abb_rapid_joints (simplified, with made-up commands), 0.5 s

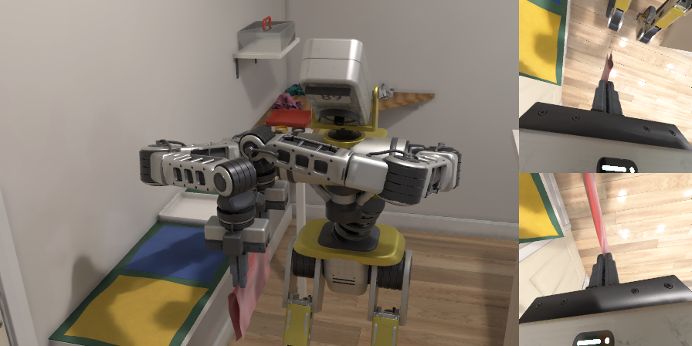R joints 104 29 -86 86 -80 100 -127, 481 -117 222, 4 0 -100, -10 99 0, 2. L joints 107 -9 -80 87 106 -98 104, 308 -128 222, 0 0 -100, -10 100 0, 2. Torso joints 385. Base. Camera 1369 228 856, -87 -29 -40, -30 95 -4
T_ROB_R: MoveAbsJ [104.3,29.1,-85.7,86.3,-79.8,100.5,-127.3], v10, fine, tool0;
T_ROB_R: g_MoveTo 2.0;
T_ROB_L: MoveAbsJ [106.7,-8.9,-80.2,86.5,106.1,-97.8,103.6], v10, fine, tool0;
T_ROB_L: g_MoveTo 2.0;
Set_torso [385.0];
Set_base [0.0,0.0,0.0];

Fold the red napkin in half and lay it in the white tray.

T_ROB_R: MoveAbsJ [104.3,29.1,-85.7,86.3,-79.9,100.4,-127.4], v100, fine, tool0;
T_ROB_R: g_MoveTo 3.9;
T_ROB_L: MoveAbsJ [106.7,-9.0,-80.2,86.5,106.1,-97.8,103.6], v80, fine, tool0;
T_ROB_L: g_MoveTo 3.9;
Set_base [-0.6,0.0,-5.4];
